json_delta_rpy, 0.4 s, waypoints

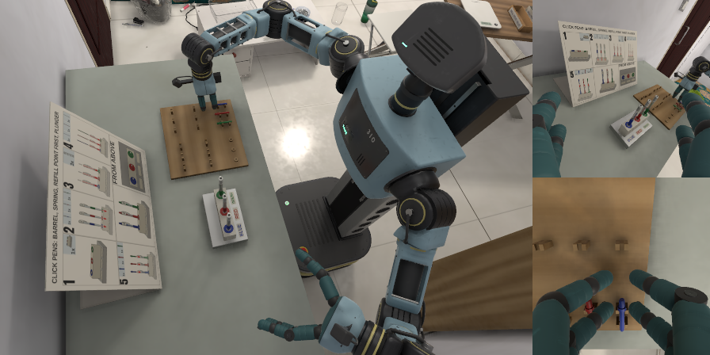R 459 -332 39, -7 0 -100, 0 -100 0, 15, tips 18 -15 131, 19 16 131, -19 15 131, -19 -16 131. L 434 320 307, 61 -73 -30, -66 -68 32, 112, tips 19 66 131, 19 -66 131, -19 -66 131, -19 66 131. Base. Camera 556 362 875, -23 -41 -88, -96 27 12

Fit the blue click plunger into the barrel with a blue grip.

{"right": {"position": {"x": -0.4, "y": 0.0, "z": -11.1}, "rotation": {"roll": 0.0, "pitch": -0.1, "yaw": 0.0}, "thumb": {"thumb_x": 0.0, "thumb_y": 0.5, "thumb_z": -0.1}, "index": {"index_x": 0.0, "index_y": -0.2, "index_z": 0.0}, "middle": {"middle_x": 0.0, "middle_y": 0.4, "middle_z": 0.4}, "ring": {"ring_x": 0.0, "ring_y": 0.7, "ring_z": -0.2}}, "left": {"position": {"x": 0.2, "y": 0.1, "z": -0.1}, "rotation": {"roll": 0.0, "pitch": -0.1, "yaw": 0.0}}}
